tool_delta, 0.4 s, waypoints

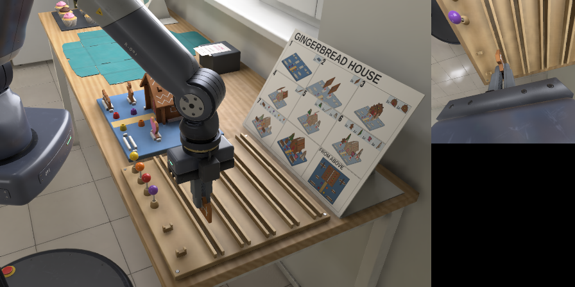R -23 532 590, 0 100 0, 89 0 45, 7. Base. Camera 620, 0 57 83, 100 -1 0

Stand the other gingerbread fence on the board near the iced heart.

R645485474500500500499
